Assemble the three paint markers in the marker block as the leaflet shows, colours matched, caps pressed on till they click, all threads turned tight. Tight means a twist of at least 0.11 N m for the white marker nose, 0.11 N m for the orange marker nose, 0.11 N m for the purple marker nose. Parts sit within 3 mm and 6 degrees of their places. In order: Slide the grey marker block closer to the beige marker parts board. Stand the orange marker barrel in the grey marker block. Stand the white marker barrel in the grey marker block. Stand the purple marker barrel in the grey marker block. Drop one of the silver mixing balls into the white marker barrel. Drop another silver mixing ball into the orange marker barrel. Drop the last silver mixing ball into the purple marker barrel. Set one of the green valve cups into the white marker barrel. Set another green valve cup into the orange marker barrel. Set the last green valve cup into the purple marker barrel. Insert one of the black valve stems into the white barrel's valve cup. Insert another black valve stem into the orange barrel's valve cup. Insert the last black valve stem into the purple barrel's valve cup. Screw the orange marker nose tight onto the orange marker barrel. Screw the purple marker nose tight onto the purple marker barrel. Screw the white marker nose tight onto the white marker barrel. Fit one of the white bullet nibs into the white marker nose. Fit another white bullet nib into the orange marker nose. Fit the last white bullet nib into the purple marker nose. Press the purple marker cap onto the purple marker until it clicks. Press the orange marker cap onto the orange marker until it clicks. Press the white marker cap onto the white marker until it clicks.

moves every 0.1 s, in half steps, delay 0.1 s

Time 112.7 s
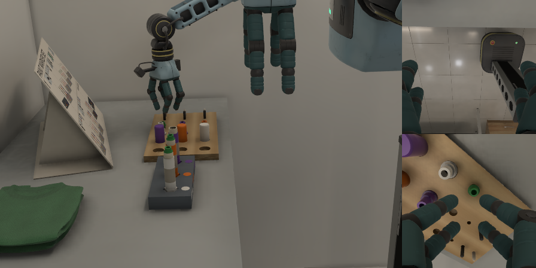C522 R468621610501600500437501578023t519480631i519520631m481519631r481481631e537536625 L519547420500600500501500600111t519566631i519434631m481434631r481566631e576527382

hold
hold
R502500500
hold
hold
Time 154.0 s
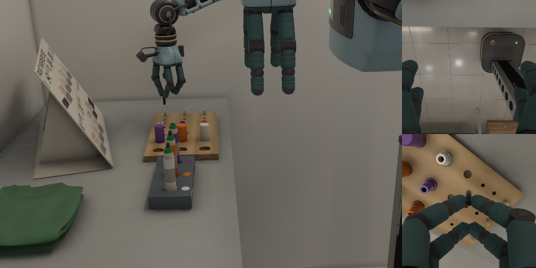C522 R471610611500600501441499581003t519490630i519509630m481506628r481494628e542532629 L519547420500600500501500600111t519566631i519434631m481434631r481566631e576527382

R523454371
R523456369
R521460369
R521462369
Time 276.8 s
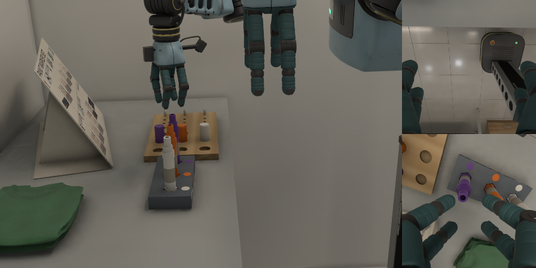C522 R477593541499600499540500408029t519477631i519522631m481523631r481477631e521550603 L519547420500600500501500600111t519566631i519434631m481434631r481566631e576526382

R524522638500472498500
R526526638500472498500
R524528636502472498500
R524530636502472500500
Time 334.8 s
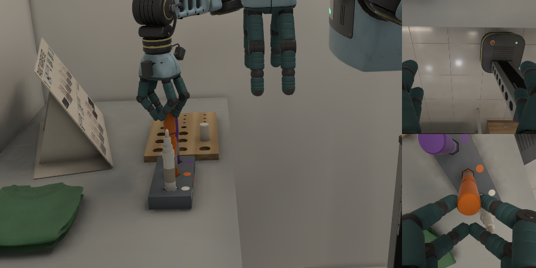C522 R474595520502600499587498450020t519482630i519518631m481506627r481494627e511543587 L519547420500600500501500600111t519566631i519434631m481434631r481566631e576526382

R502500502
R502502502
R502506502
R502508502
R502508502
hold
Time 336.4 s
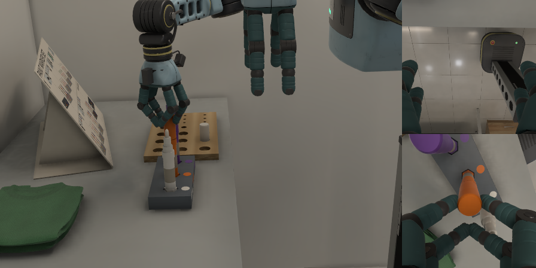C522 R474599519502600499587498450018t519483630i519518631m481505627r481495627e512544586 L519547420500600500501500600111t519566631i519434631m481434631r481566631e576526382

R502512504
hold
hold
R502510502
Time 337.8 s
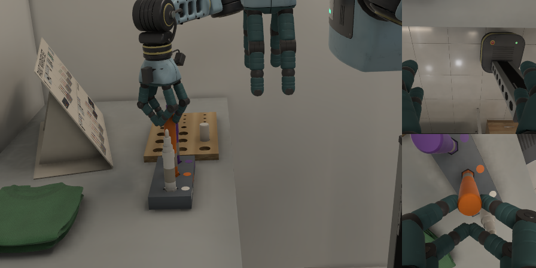C522 R474598519502600499587498450018t519483630i519518631m481505627r481495627e512544586 L519547420500600500501500600111t519566631i519434631m481434631r481566631e576526382

hold
hold
R502504502
R502508502
R502508502
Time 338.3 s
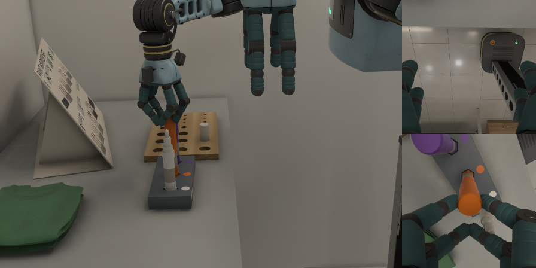C522 R474598519502600499587498450018t519483630i519518631m481505627r481495627e512544587 L519547420500600500501500600111t519566631i519434631m481434631r481566631e576526382

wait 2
Rt500524489i500462477m500475482r500525482
Rt500509497i500485495m500491495r500509495
Rt500499500i500501500m500501500r500499500
Rt500497500i500503500m500503500r500497500
Rt500495500i500504500m500504500r500495500
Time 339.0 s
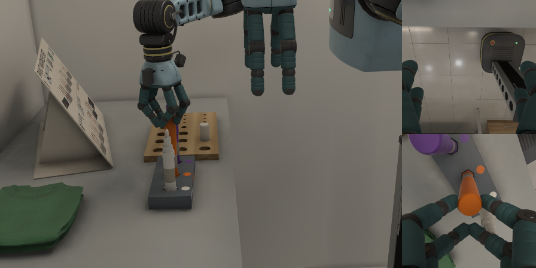C522 R474599519502600499587498450021t519482630i519519631m481506627r481494627e512544586 L519547420500600500501500600111t519566631i519434631m481434631r481566631e576526382

Rt500491500i500507499m500513502r500486502
Rt500492501i500505500m500515503r500485503
Rt500497501i500503500m500513503r500487503
R502496502m500508502r500492502
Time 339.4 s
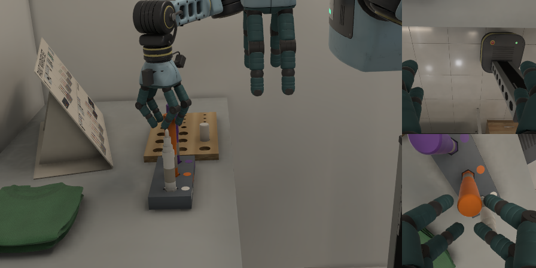C522 R474599519502600499587498450035t519474630i519525631m481516629r481483629e512544586 L519547420500600500501500600111t519566631i519434631m481434631r481566631e576526382

R502484502m500505501
R502468502r500497501
R502452504
R505444510
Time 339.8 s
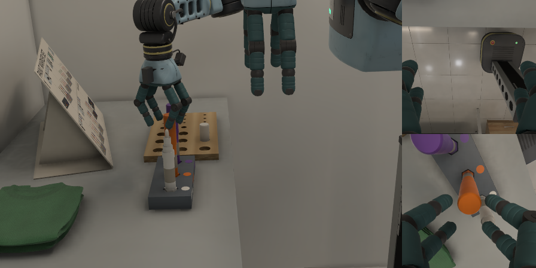C522 R474598519502600499587498450036t519474631i519526631m481524631r481476631e512544587 L519547420500600500501500600111t519566631i519434631m481434631r481566631e576526382

R509448525
R514458545
R523472572
R530482598
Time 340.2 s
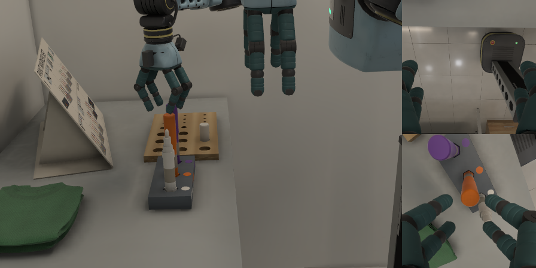C522 R475590522502600499587498450036t519474631i519526631m481525631r481475631e512541590 L519547420500600500501500600111t519566631i519434631m481434631r481566631e576526382

R536496615
R538506623
R539518627502500500500
R540528625
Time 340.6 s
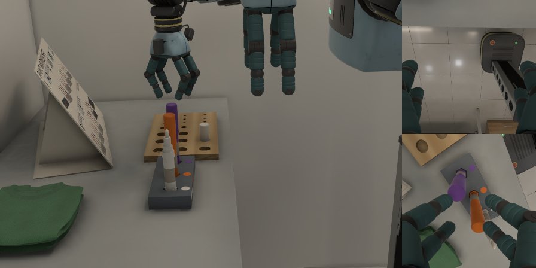C522 R480588538501600499587498450036t519474631i519526631m481525631r481475631e519540604 L519547420500600500501500600111t519566631i519434631m481434631r481566631e576526382

R538538625
R538548621
R536558615
R535568609502500500500
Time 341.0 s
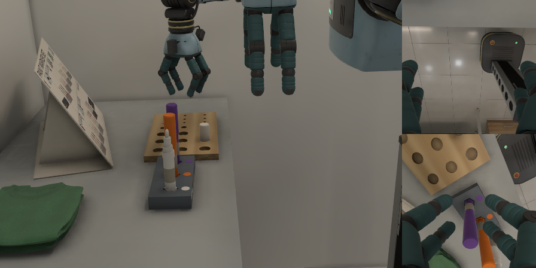C522 R486593557501600499587499450036t519474631i519526631m481525631r481475631e531540619 L519547420500600500501500600111t519566631i519434631m481434631r481566631e576526382

R532582597
R528592584
R522594562
R516588543500500502500
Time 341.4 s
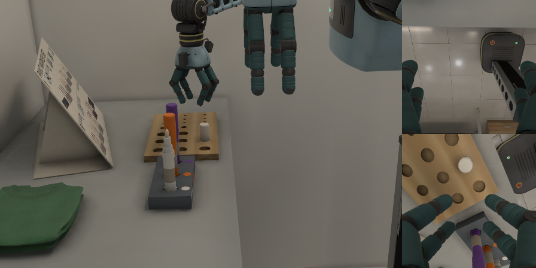C522 R490605573501600500587499450036t519474631i519526631m481525631r481475631e543541628 L519547420500600500501500600111t519566631i519434631m481434631r481566631e576526382

R511570525
R507552513
R505530506
hold
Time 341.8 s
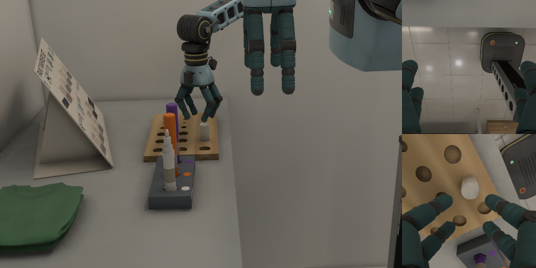C522 R492618579501600500587499450036t519474631i519526631m481525631r481475631e547543629 L519547420500600500501500600111t519566631i519434631m481434631r481566631e576526382

hold
hold
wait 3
R500500498
hold
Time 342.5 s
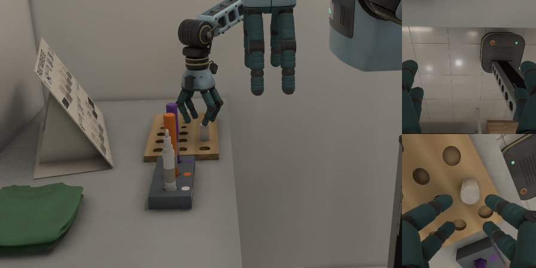C522 R492620579500600500587500450036t519474631i519526631m481525631r481475631e547544629 L519547420500600500501500600111t519566631i519434631m481434631r481566631e576526382

hold
hold
R502498500
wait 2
R504518500
R506536499
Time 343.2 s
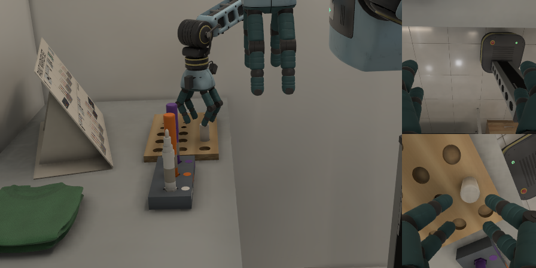C522 R492620579500600500587500450036t519474631i519526631m481525631r481475631e546544629 L519547420500600500501500600111t519566631i519434631m481434631r481566631e576526382

R506544499
R506538499
R504524500
R504512500
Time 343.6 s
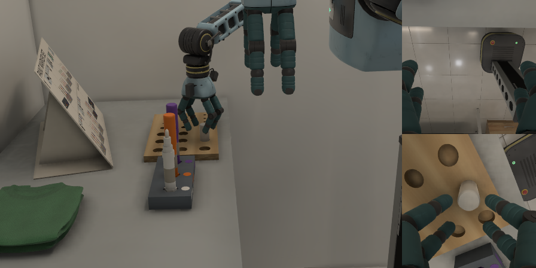C522 R492625579500600500587499450036t519474631i519526631m481525631r481475631e546546628 L519547420500600500501500600111t519566631i519434631m481434631r481566631e576526382

hold
hold
hold
Rt499512500i500488500m500489500r500512500
hold
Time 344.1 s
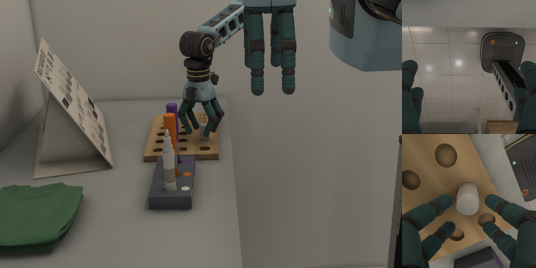C522 R493627579500600500587500450036t519474631i519526631m481525631r481475631e546547628 L519547420500600500501500600111t519566631i519434631m481434631r481566631e576526382

R500500502t500512500i500487500m500489500r500512500
Rt500501499i500497498m500499499r500502499
Rt500505497i500490495m500496497r500505497
Rt500509495i500484492m500491495r500510494
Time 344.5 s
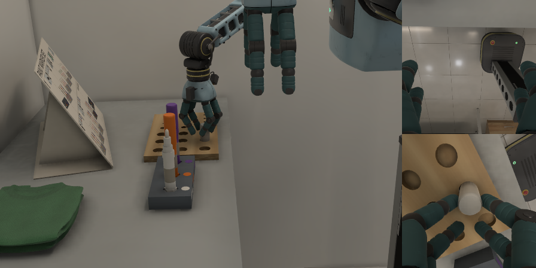C522 R493627579500600500587500450022t519482632i519520633m481515631r481486631e546547628 L519547420500600500501500600111t519566631i519434631m481434631r481566631e576526382

R502490500i500483493m500489495r500511494
R502474500t500512496i500483494m500491497r500509496
R502450500
R502424498r500504499
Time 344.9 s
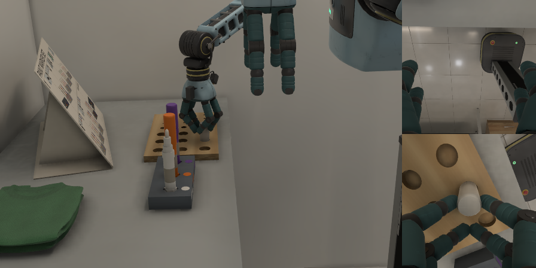C522 R493626579500600500587500450020t519482630i519518631m481507627r481494626e546546628 L519547420500600500501500600111t519566631i519434631m481434631r481566631e576526382

R499402488e497464508
R493388473502500500500
R489384451
R485388431
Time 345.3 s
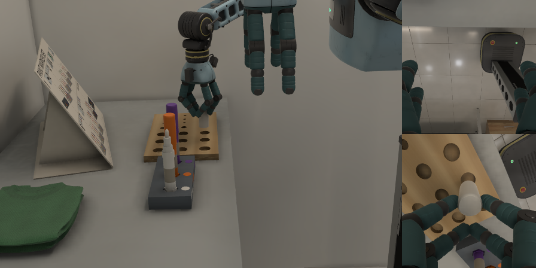C522 R492613577500600500586500450020t519483630i519519631m481507627r481494627e546541629 L519547420500600500501500600111t519566631i519434631m481434631r481566631e576526382

R481396413
R478406402
R475416392
R475424386
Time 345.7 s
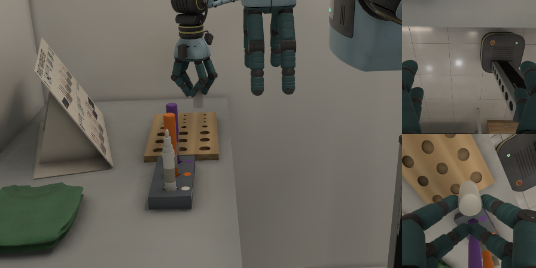C522 R489596565500600501586500450020t519483630i519519631m481507627r481494627e537540624 L519547420500600500501500600111t519566631i519434631m481434631r481566631e576526382

R474434380
R474440376
R473448372
R473454370
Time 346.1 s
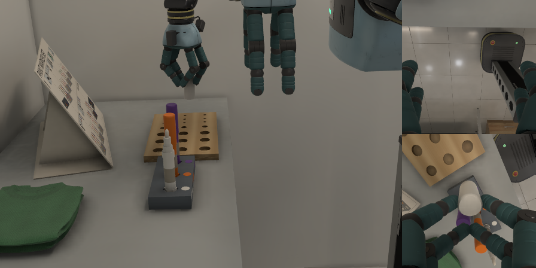C522 R485585547501600501587500450020t519483630i519519631m481507627r481494627e523539612 L519547420500600500501500600111t519566631i519434631m481434631r481566631e576526382

R473464370
R471472368
R471482368
R471496370
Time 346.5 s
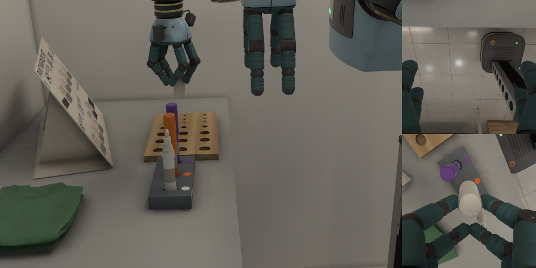C522 R480578526501600501587500450020t519483630i519519631m481507627r481494627e512537593 L519547420500600500501500600111t519566631i519434631m481434631r481566631e576526382

R474510384
R480528403
R485536431496500502500
R492540459
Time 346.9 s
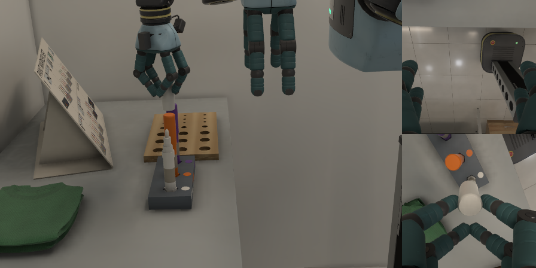C522 R475579506501600501587500450020t519483630i519519631m481507627r481494627e508535574 L519547420500600500501500600111t519566631i519434631m481434631r481566631e576526382

R496534482
hold
R500510500
hold
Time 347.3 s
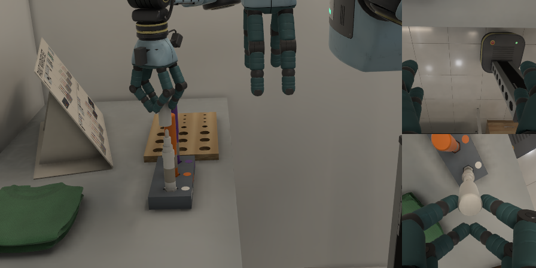C522 R474584501501600500587499450020t519483630i519519631m481507627r481494627e508537569 L519547420500600500501500600111t519566631i519434631m481434631r481566631e576526382

hold
hold
hold
hold
